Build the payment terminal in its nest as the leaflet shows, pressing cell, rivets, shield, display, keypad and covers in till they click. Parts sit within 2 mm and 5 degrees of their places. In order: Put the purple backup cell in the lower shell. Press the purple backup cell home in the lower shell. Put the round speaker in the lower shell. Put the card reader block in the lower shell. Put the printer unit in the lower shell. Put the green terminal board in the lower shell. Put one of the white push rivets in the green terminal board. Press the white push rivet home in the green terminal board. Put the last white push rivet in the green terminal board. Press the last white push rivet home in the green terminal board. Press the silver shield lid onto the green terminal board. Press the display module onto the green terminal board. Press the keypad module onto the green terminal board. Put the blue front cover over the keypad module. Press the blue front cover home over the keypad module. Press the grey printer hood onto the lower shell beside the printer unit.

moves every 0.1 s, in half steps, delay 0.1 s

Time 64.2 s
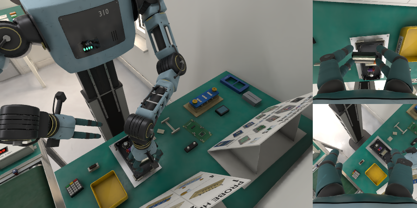C547 R432618335507584554599500487112t519434631i519566631m481566631r481434631e353581319 L480666329500600501416500445050t519533631i519467631m481467631r481534631e508610402

L485520489m500510499r500489498
hold
hold
hold
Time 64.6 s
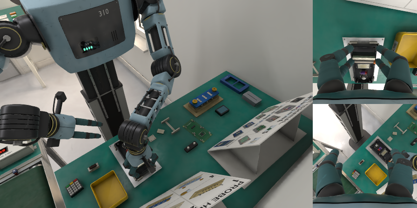C547 R432618336507584554599500487112t519434631i519566631m481566631r481434631e353581319 L478669327500600501420501440050t519533631i519467631m481466631r481534631e502609399

L501500503
Lr500489499
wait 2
L502498505m500511499
L503498506
hold
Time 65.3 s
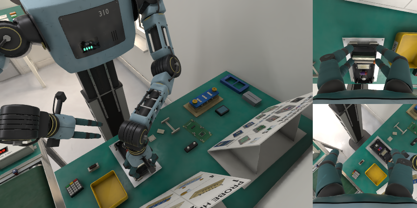C547 R432618335507584554599500487112t519434631i519566631m481566631r481434631e353581319 L478669327500600500420500440050t519533631i519467631m481466631r481533631e502610399

Lm500512498
hold
hold
L502500501500498500500m500512498
L502500501499496497500r500488498
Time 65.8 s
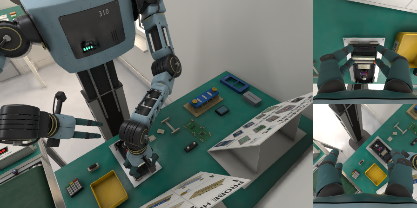C547 R432618336507584554599500487112t519434631i519566631m481566631r481434631e353581319 L478669327500600500420500440050t519533631i519467631m481466631r481534631e503610400

L502502501
L502506501499496497500
L499510502
L499512502m500513498
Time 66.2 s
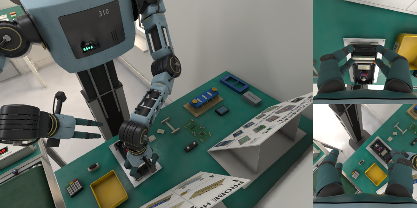C547 R432618336507584554599500487112t519434631i519566631m481566631r481434631e353581319 L478669327501600500421501438050t519533631i519467631m481466631r481534631e502610399

L499512502
L501512503e502496497
L501512503
L501512503
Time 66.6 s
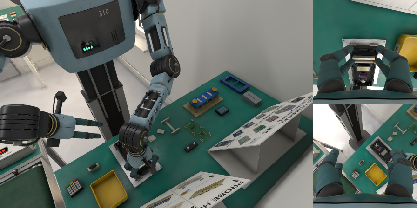C547 R432618336507584554599500487112t519434631i519566631m481566631r481434631e353581319 L478672327502600500422501438050t519533631i519467631m481466631r481534631e502610399

L501510503
L500512504r500487498
L500510504
hold
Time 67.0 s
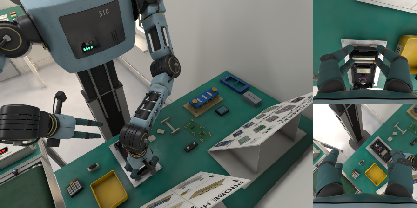C547 R432618336507584554599500487112t519434631i519566631m481566631r481434631e353581319 L478674327502600500422501438050t519533631i519467631m481466631r481534631e502610399

Lt500506500i500493501m500506499r500494499
Lm500505499r500495499
Li500494500m500504499r500496499
Lm500503499r500497499
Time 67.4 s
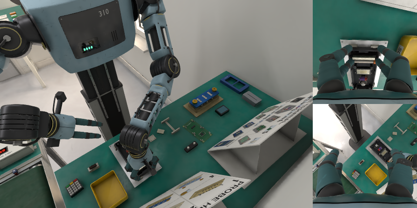C547 R432618336507584554599500487112t519434631i519566631m481566631r481434631e353581319 L478675327502600500422501438058t519537631i519463631m481466631r481534631e501610399

Lr500498499
Lm500502499r500499499
Lm500501499r500499500
Lm500499500r500501500
Lm500499500
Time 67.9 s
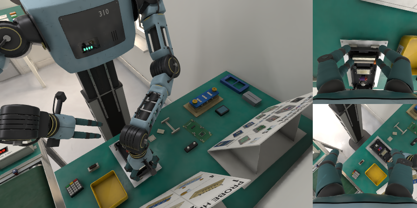C547 R432618336507584554599500487112t519434631i519566631m481566631r481434631e353581319 L478675327502600500422501438063t519539631i519460631m481465630r481535630e501610399

Lm500498500r500501500
Lm500498500r500502500
Lm500497501r500503501
Lm500497501
L501488503498502499500r500502500
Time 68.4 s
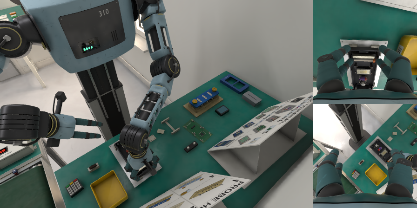C547 R432618336507584554599500487112t519434631i519566631m481566631r481434631e353581319 L478674327502600500422501438063t519539631i519460631m481462631r481538631e501610399

L501470503497504501500r500501500
L501462503
L501470503499504502500
hold
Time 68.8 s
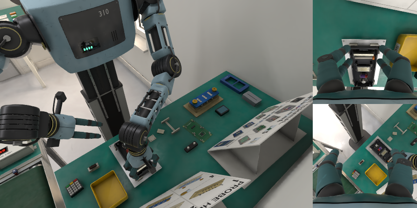C547 R432618336507584554599500487112t519434631i519566631m481566631r481434631e353581319 L478671327502600499421500439063t519539631i519460631m481461631r481539631e503610400

hold
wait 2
Lt500502500i500499500m500498500r500502500
Lt500508501i500492501m500492501r500508501
Lt500518501i500483501m500482501r500518501
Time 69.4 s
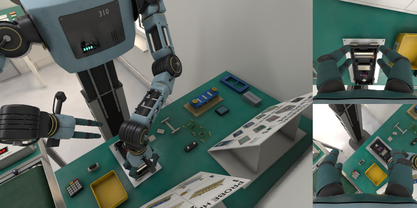C547 R432618336507584554599500487112t519434631i519566631m481566631r481434631e353581319 L478670327501600499420500440064t519540631i519460631m481460631r481540631e503610399

Lt500520500i500477500m500477500r500523500
Lt500519499i500480499m500480499r500520499
hold
Lr500506499
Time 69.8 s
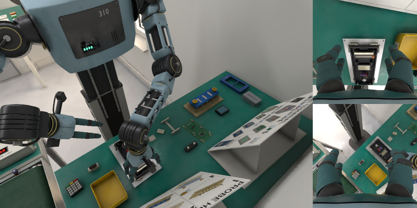C547 R432618336507584554599500487112t519434631i519566631m481566631r481434631e353581319 L478670327501600499420500440109t519563632i519438632m481438632r481562632e503610399

hold
hold
R494514499500508500500 L516498516497498498500t500488500i500512500m500512500r500488500
R490532494500518500500 L534498530491498495500
R481554489500530500500 L558498548487498490500t500489500i500512500r500489500
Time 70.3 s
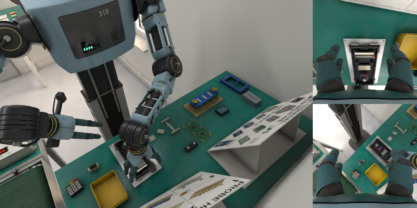C547 R431619335508584554599500485112t519434631i519566631m481566631r481434631e353581320 L479670327502600498420500440105t519560632i519439631m481439632r481561632e504610400

R477568487500538500500 L575500563484496489500t500490499i500511499m500510499r500490499
R474576485498542499500 L589500575481496485500t500489499i500511499m500510500r500489500e581522593
R470582483498544499500 L598500582479496484500t500489495i500512494m500511497r500489496e585514607
R469584482497546501500 L605500586478496483500t500487487i500513487m500511490r500488489e585504614
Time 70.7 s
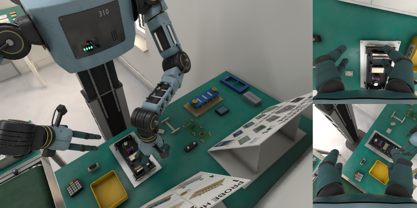C547 R428630333519583552594500466112t519434631i519566631m481566631r481434631e346573323 L491669336508599489421500438077t519546631i519453631m481452631r481548631e513614411

R470584481497548501500 L607502587478496483500t500486484i500515484m500514485r500485484e578496619
R471582482497546501500 L609502588478494481500t500494495i500505499m500510495r500491496e570488621
R472580484498542499500 L609502588477494480500t500493498i500514496m500517495r500484495e562480622
R477572487498534499500 L607500587477494480500t500498497i500503496m500504494r500496495e554472624
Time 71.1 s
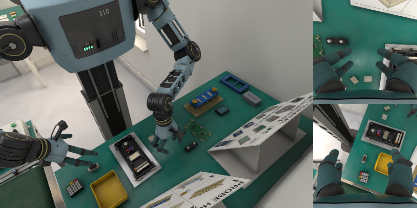C547 R424643330531584545583500444112t519434631i519566631m481566631r481434631e342564325 L507669349518596477423499436051t519533619i519466620m481466621r481534621e526615430

R483562493498524499500 L607500587477496480500i500502494m500501494r500499494e538472629
R490542497 L607500587478496481500i500498495m500497495r500503495e526468629
R496522500499506502500 L607502587478496481500t500496498i500505498m500504498r500496498e511468628
R499508502 L599502581478496481500t500500499i500500498m500500498r500501498e498470618
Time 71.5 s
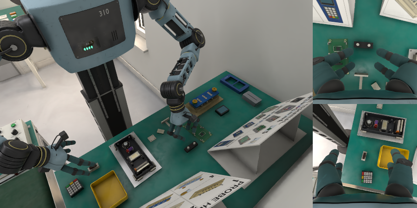C547 R422653328537583541575500433112t519434631i519566631m481566631r481434631e342563326 L524669362528590466425499434044t519530615i519470615m481470616r481530615e533610450

L590504573480496482500i500499499r500501499e488474603
L568514559485496485500t500502500e481486579
L549520543491498488500e476498555
L529520526
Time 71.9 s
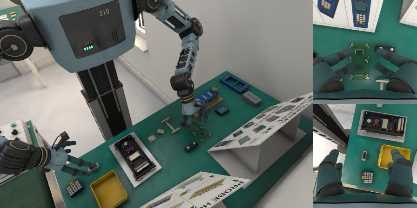C547 R422653328537584541574500433112t519434631i519566631m481566631r481434631e342564326 L538671373536584458426499433044t519530614i519470614m481470614r481530614e532606467

hold
hold
hold
hold
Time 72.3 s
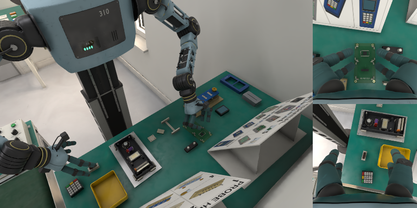C547 R422653328536584541574500433112t519434631i519566631m481566631r481434631e342565326 L541673375538582457426499433044t519530614i519470614m481470614r481530614e530606471

hold
hold
hold
L497498501
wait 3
L499516502
L500530500e479520497
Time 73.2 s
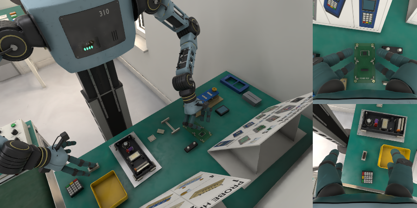C547 R422653328536584541574500433112t519434631i519566631m481566631r481434631e342564326 L540672375538582458426500433044t519530614i519470614m481470614r481530614e530606471

L500544500e467530498
L499546502
R497500501 L499542502
L499532502
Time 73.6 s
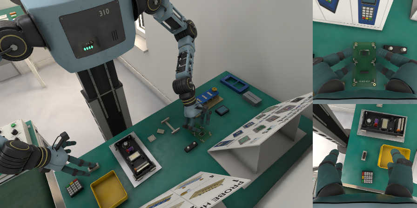C547 R422653328536584541574500433112t519434631i519566631m481566631r481434631e342564326 L540678375538582458426500433044t519530614i519470614m481470614r481530614e526610471

L501520503
hold
hold
Lt500496496i500504496m500504496r500496496
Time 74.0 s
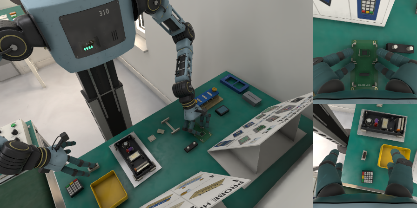C547 R422653327536584541574500433112t519434631i519566631m481566631r481434631e342564326 L540682374538582457426500433044t519530614i519470614m481470614r481530614e524612470

Lt500499500i500501500m500501500r500499500
R501498503 L499500502t500497499i500505498m500505498r500495498
Lt500495499i500508498m500510497r500490497
Lt500493497i500511496m500513495r500487495
hold
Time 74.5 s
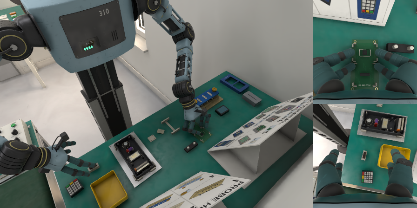C547 R422653328536584541574500433112t519434631i519566631m481566631r481434631e342564326 L540682375538582458426500433036t519526612i519474612m481471613r481529613e524612470

Li500505498
hold
L499498502i500500501
L499482502i500499500
L499464502
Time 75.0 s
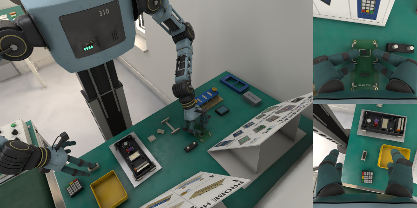C547 R422653328536584541574500433112t519434631i519566631m481566631r481434631e342564326 L540682375538582458426500433023t519521610i519482609m481471613r481529613e524612470

L501446503
L501440503
L501454503
L499472502i500501500
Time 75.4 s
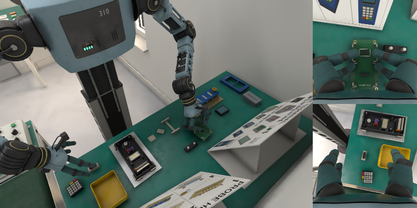C547 R422653328536584541574500433112t519434631i519566631m481566631r481434631e342564326 L540676375538582457426500433024t519521610i519482609m481471613r481529613e526610471

hold
hold
hold
hold
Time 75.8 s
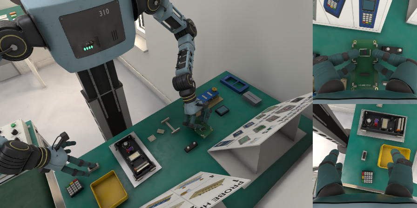C547 R422653328536584541574500433112t519434631i519566631m481566631r481434631e342564326 L540672375538582458426500433023t519521610i519482609m481471613r481529613e527609472

L484492496
L467486489e495512488
L437484478501502498500e483526477
L410486468e468540466
L385488459498504499500e454552456
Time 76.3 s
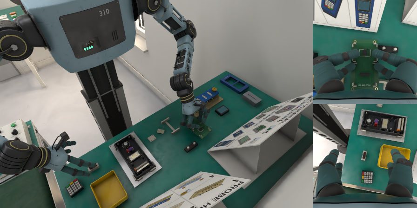C547 R422653328536584541574500433112t519434631i519566631m481566631r481434631e342564326 L537671373538582458426500433023t519521610i519482609m481471613r481529613e526610471

L373488452498504499500e442558447
L365490450498506499500e435558441
L364490449e429556435
L361490450500506500500e426550431
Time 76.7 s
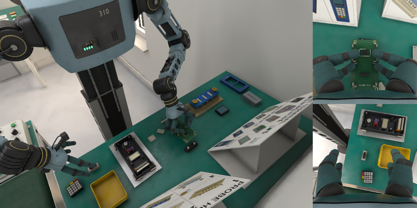C547 R422653328536584541574500433112t519434631i519566631m481566631r481434631e342564326 L518669366538582457425500434023t519521610i519482609m481471613r481529613e518619463

L362490448e423544429
L361490450499506502500e419538427
L363490451e417530426
L363490451499506502500e417522426
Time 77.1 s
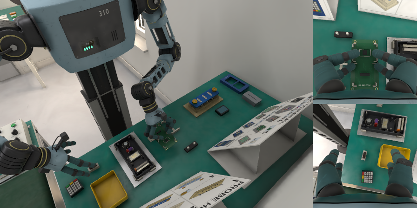C547 R422653327536584541574500433112t519434631i519566631m481566631r481434631e342564326 L497668357537582456423501436023t519521610i519483609m481471613r481529613e506626452

L364490452e416514425
L374494455500506500500e421508433
L391500462e419504448
L422512472e429502472
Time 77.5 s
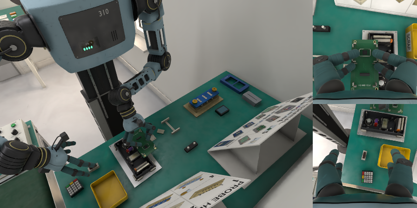C547 R422653327536584541574500433112t519434631i519566631m481566631r481434631e342564326 L476667349536582455421501438023t519521610i519483609m481471613r481529613e493629440

L450520483499502502500e447500489
L475520495
hold
hold
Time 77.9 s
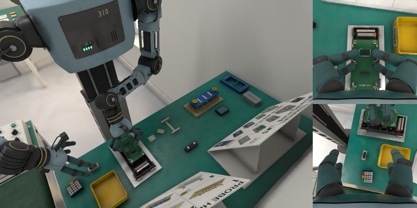C547 R421653327536584541574500433112t519434631i519566631m481566631r481434631e342565326 L465670345536582455421501439023t519521610i519483609m481471613r481529613e484629437

L499500502
hold
hold
hold
L500500504499500502500
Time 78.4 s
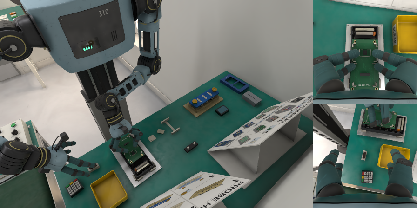C547 R422653327536584541574500433112t519434631i519566631m481566631r481434631e342565326 L465670345535582454420500439023t519521610i519482609m481471613r481529613e483629437

L502504505
L502508505
L500510504
L501512503
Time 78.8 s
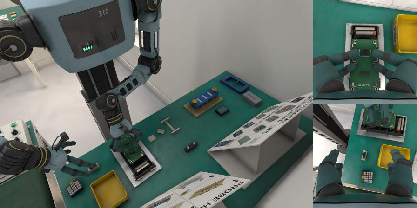C547 R422653328536584541574500433112t519434631i519566631m481566631r481434631e342565326 L465671345535582454421500439023t519521610i519483609m481471613r481529613e483629437

L501512503
L501514503
L501514503
L501514503
